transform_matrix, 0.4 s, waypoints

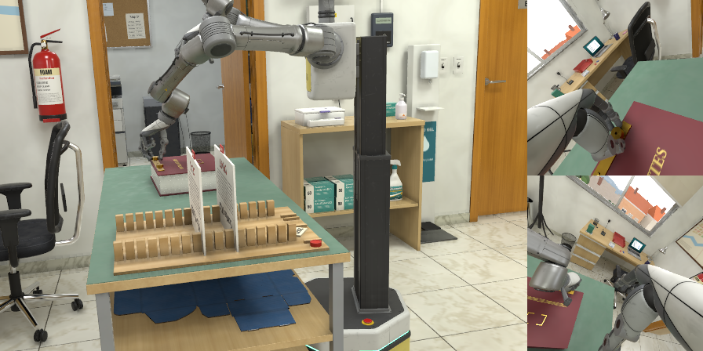R 557 77 1283, 0 0 -100, 100 0 0, 104, tips 9 -10 133, 25 112 135, 7 113 135, -11 113 131. L 705 208 947, 0 -1 -100, -98 20 0, 22, tips 15 -31 134, 25 -68 135, 6 -71 135, -11 -44 62. Base. Camera 212 2231 1333, 5 -97 -23, -100 -4 -3
right matrix: 0.000 1.000 -0.002 0.557 1.000 0.000 -0.002 0.077 -0.002 -0.002 -1.000 1.283; gripper: 0.104; thumb: 0.009 -0.010 0.133; index: 0.025 0.112 0.135; middle: 0.007 0.113 0.135; ring: -0.011 0.113 0.131
left matrix: -0.198 -0.980 -0.003 0.705 -0.980 0.198 -0.007 0.208 0.007 0.001 -1.000 0.947; gripper: 0.022; thumb: 0.015 -0.031 0.134; index: 0.025 -0.068 0.135; middle: 0.006 -0.071 0.135; ring: -0.011 -0.044 0.062
base: 0.000 0.000 0.000

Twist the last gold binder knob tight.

right matrix: 0.000 1.000 -0.001 0.557 1.000 0.000 -0.001 0.076 -0.001 -0.001 -1.000 1.283
left matrix: -0.196 -0.981 -0.004 0.705 -0.981 0.196 -0.007 0.209 0.007 0.002 -1.000 0.946; gripper: 0.029; thumb: 0.014 -0.028 0.133; index: 0.025 -0.074 0.135; middle: 0.006 -0.073 0.135; ring: -0.011 -0.043 0.067
